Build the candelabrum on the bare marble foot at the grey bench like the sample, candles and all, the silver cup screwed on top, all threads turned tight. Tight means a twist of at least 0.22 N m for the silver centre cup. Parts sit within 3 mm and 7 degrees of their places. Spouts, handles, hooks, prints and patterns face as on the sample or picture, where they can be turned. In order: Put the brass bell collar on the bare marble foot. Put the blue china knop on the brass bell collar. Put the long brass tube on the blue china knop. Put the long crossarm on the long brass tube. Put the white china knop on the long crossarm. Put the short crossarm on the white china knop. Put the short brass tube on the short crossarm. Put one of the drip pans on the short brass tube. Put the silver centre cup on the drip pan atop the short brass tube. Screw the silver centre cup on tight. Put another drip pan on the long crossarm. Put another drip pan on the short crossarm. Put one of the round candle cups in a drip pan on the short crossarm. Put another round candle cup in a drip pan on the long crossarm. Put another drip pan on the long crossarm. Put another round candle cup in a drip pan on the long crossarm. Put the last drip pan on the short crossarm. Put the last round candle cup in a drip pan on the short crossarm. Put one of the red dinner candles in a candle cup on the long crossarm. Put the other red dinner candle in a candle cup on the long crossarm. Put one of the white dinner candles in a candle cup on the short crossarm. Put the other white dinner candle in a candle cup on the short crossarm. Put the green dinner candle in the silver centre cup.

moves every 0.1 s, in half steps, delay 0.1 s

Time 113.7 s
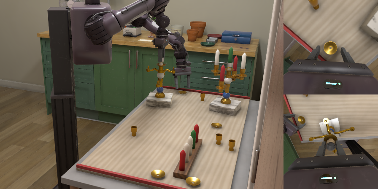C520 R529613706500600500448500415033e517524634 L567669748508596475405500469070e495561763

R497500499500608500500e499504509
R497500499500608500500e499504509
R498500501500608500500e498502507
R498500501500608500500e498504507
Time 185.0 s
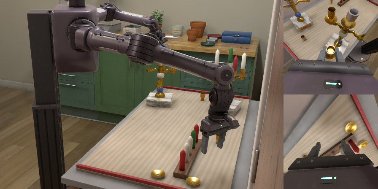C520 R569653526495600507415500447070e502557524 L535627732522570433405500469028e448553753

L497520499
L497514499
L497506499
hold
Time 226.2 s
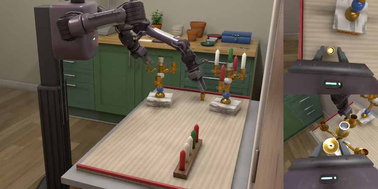C520 R513617710559571539555500416053e492538617 L595662718545587478455500411044e499573760

R497506499 L497506499
R497516499 L497516499
R497522499 L495528498
R497524499 L495536498
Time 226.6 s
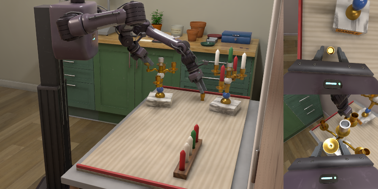C520 R513620710559571539555500416053e492540617 L595666718545587478455500411044e499575758

R497522497 L497530499
R497516497 L497518499
R497508497 L496506500
L495500498
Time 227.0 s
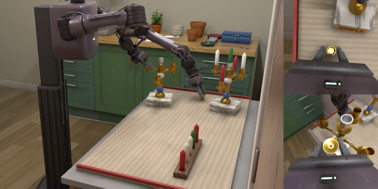C520 R513624710559571539555500416053e493542617 L595671718545587477455500411044e499578756

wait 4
L497496497
hold
L495496498
hold
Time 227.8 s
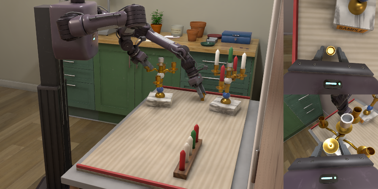C520 R513624710559571539555500416053e493542617 L595671718545587477455500411044e499578756

hold
hold
R499498498500500500514 L497496497500500500476
hold
hold
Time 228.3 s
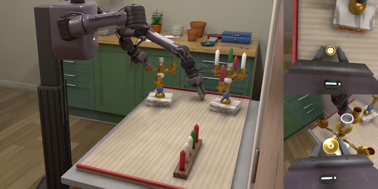C520 R513624710559571539555500417053e493542617 L595671718545587477455500411044e499578756

L496498500
hold
hold
hold
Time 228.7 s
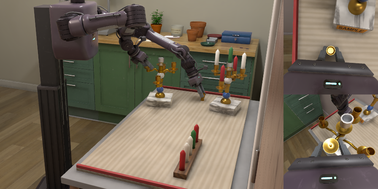C520 R513624710559571539555500416053e493542617 L595671718545587477455500411027e499578756

hold
hold
L497498499500500500490
hold
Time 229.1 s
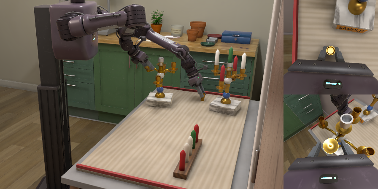C520 R513624710559571539555500416067e493542617 L595671718544587477455500411027e499578756

hold
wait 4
R492488495 L496488500
R487478490 L496474500
R486466480 L487452501500508500500
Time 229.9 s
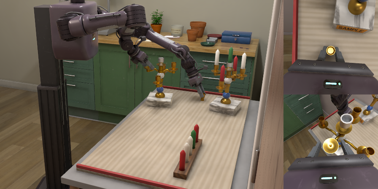C520 R513623709559571539555500416067e493541617 L595669718545587477455500411027e499577757

R487462466500502500467 L478434504500516500500
R499470442500512500500 L467424509500526500500
R516482419501522502500 L457420510500532500500
R527490404499526503500e482488436 L447418512500534500500
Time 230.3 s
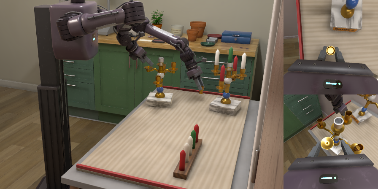C520 R512616700561571535550500413067e490537607 L590655720541587471442500418027e496568770

R532496395498528501500e479492435 L440420512500536500500
R534502394498530501500e477498436 L435422515500536500500
R535506396498530501500e475502437 L430424514501536502500
R535508396498528501500e471504436 L427426511501536502500
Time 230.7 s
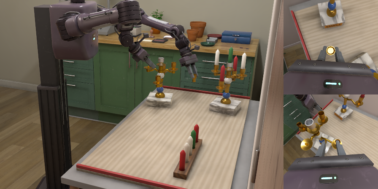C520 R520616677566572521530500405034e485536593 L577638723533586462423501436027e488558784

R532510395500528500500 L424428508498536501500
R530514394501530502500 L419432506498534501500
R530514394499530503500 L416434505501532502500
R528514395498528501500 L412438500501532502500
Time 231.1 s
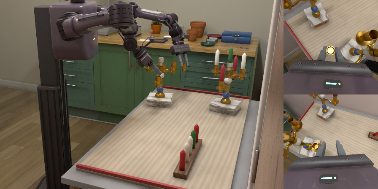C520 R527619654568573506508500400034e477539580 L561623725522586455409500458027e478552793

R526514396500528500500e462510452 L411444496500532500500
R525514394500528500500e461510455 L408450491500530500500
R523514394500528500500e463514459 L405454483501530502500
R521518393500528500500e461516461 L404462475501528502500
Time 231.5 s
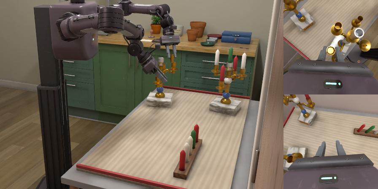C520 R533622631567573491487500401034e468541569 L541612725511587451402501480027e469549800

R521518393500528500500e464514467 L403474467500528500500
R518516392499528498500 L405488455498528501500
R516516393499528498500 L413498446499526503500
R516518393500528500500 L430512446501522502500
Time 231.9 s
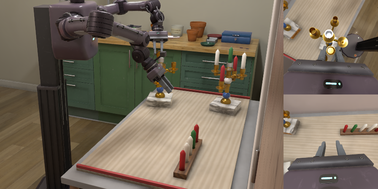C520 R538626607564573477466500406034e459545561 L521607717501587450400501500027e465549802

R514518394500526500500 L448520449500518500500
R512518392499526498500e476512483 L469520465498512501500
R508518394499526498500e480506488 L484516481
R507516396499526498500 L493508492
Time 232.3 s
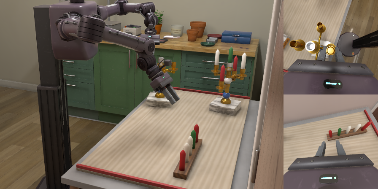C520 R541631583558573464448500415034e452547557 L511611707494587450401500512027e468550801

R507516396497526499500 L496502500e504492494
R504518393497526499500e490526491
R503518396499526498500e491526493
R499520393499526498500e501512497
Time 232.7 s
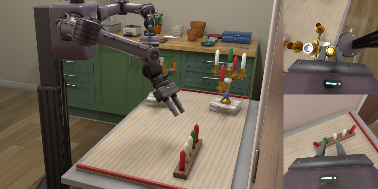C520 R543635560550572453432500427034e449552555 L511612707494586450401500512027e468549801

R502518394497526497500e507508506
R498520396497526499500e514510508
R498520400499524498500
R497518409499514498500
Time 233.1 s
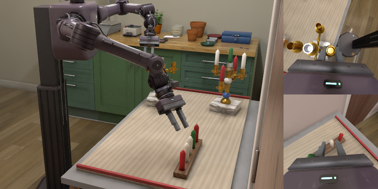C520 R543640536541571443419500442034e450554556 L511612707494586450401500512027e468549801

R496518422
R494514446
R495508470
R498502488
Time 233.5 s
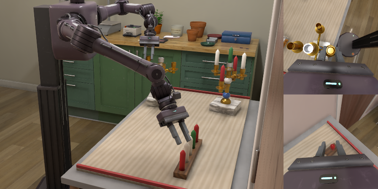C520 R542644521539571441416500445034e449555555 L511612707494587450401500512027e468549801

hold
hold
R497498503
hold
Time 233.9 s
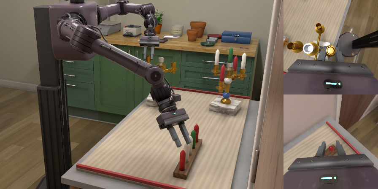C520 R542645520539571441416500445034e449556555 L511612707494586450401500512027e468549801

hold
R497498503 L499500503
R498498505 L500500504
hold
hold
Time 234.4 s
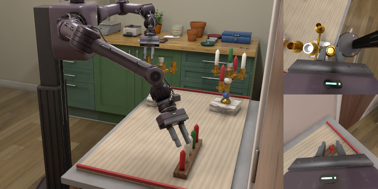C520 R542645520539571441416500445034e449556555 L511612707494586450401500512027e468549801

hold
L496506501
L497516503
L499522503
L499524503
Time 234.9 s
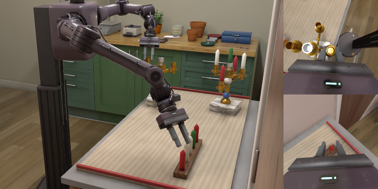C520 R542645520539571441416500445034e449556555 L511616707494586450401500512027e468550801

L498520501
L498516501
hold
hold
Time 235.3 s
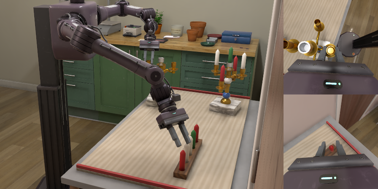C520 R542645520539571441416500445034e449556555 L511619707494587450401500512027e468551801

hold
L498500501502500499514
hold
hold
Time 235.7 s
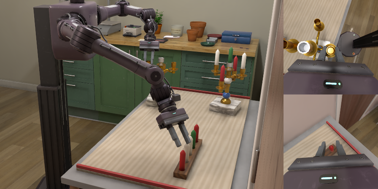C520 R542645520539571441416500445034e449556555 L511619707494587451401500512027e469551800

hold
hold
hold
hold
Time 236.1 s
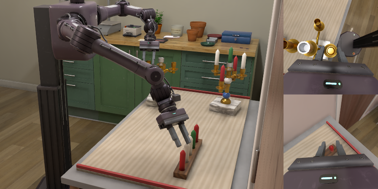C520 R542645520539571441416500445034e449556555 L511619707494587451401500512041e469551800

hold
R499504503
R499516503
R498530501
R498542501
R496548501
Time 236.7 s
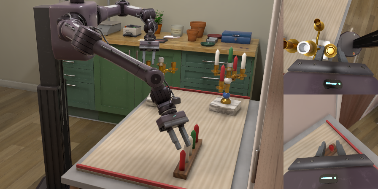C520 R542650520539571441416500445034e452558557 L511619707494587451401500512041e469551800

R497544503
R496532501
R499518503
R498506501
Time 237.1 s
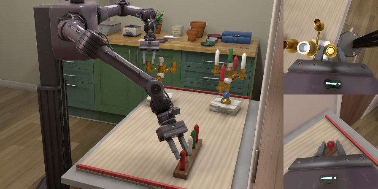C520 R542659520539571441416500445034e455562558 L511619707494587451401500512041e469551800

hold
hold
R499498503500500500477
hold
hold
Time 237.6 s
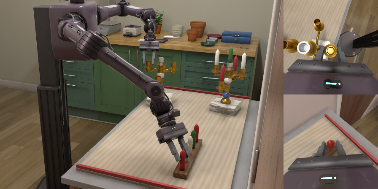C520 R542660521539571441416500445033e455562558 L511619707494587451401500512041e469551800

R496496501
hold
hold
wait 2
R498486501 L498494511
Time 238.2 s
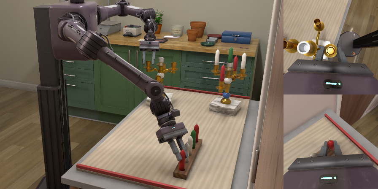C520 R542660521539571441416500445020e455562558 L511619707494587451401500512041e469551800

R498474501 L501486523
R497462503 L504476537
R495454510 L509474550
R486454531 L526482561496498500500
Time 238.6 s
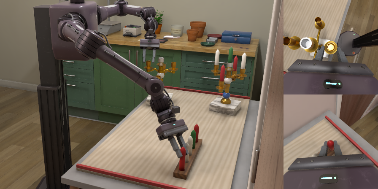C520 R542653521539571441416500445020e451559556 L513615714494587451401500512041e464551803

R478456554 L544492569494496500540
R478456577498492501500 L558506572490494502540
R480454592498482501500 L565520573487492501540
R482452597500478500500 L565532573487490501540
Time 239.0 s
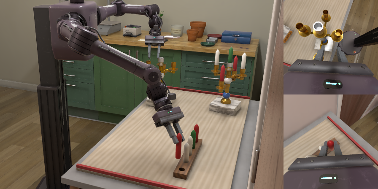C520 R538645534541571443419500441020e444556553 L523615728496584445400500508041e461553804

R485454598500478500500e485484495 L560540571489490500540
R489454599500478500500 L553548570489492500540
R492454600500478500500 L548556569489492500538e525506486
R494454601501476502500 L538562569491494499500
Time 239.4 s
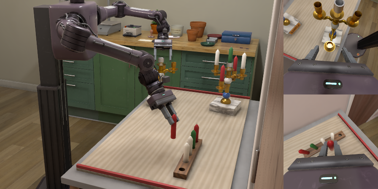C520 R535633559552570451432500427020e441553552 L538627745499577437400499501100e465555803

R498454600500476500500 L527568569493494498500
R498456600500476500500 L514576563493494498500
R500454599500476500500 L503580557495494498500
R500454601501476502500e540476519 L493578543497496499500
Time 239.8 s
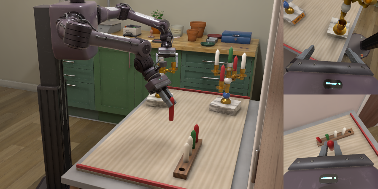C520 R535624578559570460445500417020e445550554 L542641758502574433400500498110e469559800

R502456600501476502500e543476522 L490568530497496499500
R502456600500474500500e544474524 L491548514497498499500
R502458598500474500500e545472528 L493528505
R504456599502474499500 L496512500
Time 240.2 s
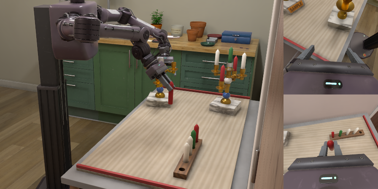C520 R536615600565571472462499408020e454544559 L541655764503572431400500496110e470564799

R504460599502474499500
R505460601500472500500
R505460601500472500500
R505460601500472500500e538470537
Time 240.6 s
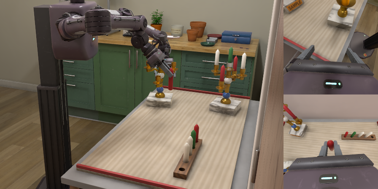C520 R538606623569571486481499402020e464539566 L540656764503572431400500496110e470564799

R507462600500470500500e534470538
R507462600500470500500
R503464602502468499500
R503466602502468499500
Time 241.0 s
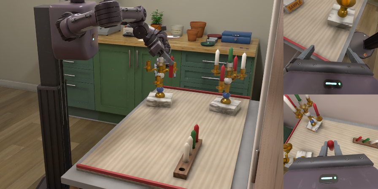C520 R540598646570571502504499400020e472533575 L540656764503572431400500496110e470564799

R503468602502468499500
R504470604500468500500e531486546
R502472604500468500500e530486549
R500476605502466499500e527492547
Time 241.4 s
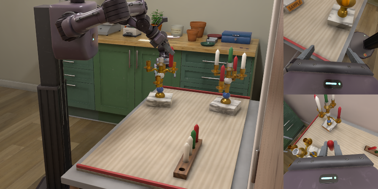C520 R542591669567571519528499404020e478530586 L540656764503573431400500496110e470564799

R500480605502466499500
R498482606502466499500
R496488605502464499500
R494496605500464500500
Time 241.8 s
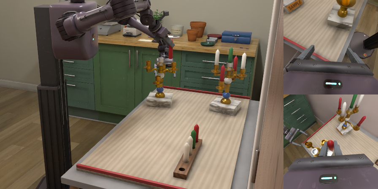C520 R542587696559571539555500416020e484530597 L540656764503572431400500496110e470564799

R490502607500464500500
R487510606502464499500e523512564
R483522601502464499500e520516563
R479538594502464499500
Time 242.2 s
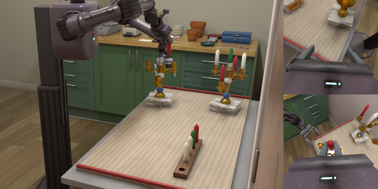C520 R540590720546571553576500435020e489532611 L540656764503572431400500496110e470564799

R477552584502466499500
R479562562500470500500
R483564539500478500500
R488550518502488499500
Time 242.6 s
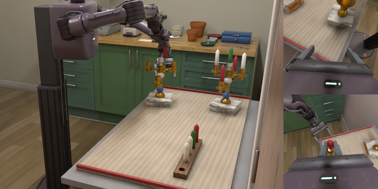C520 R537601734534571561588500452020e493540620 L540656764503572431400500496110e470564799

R493532503
R495514498500500500500
R497504497
hold
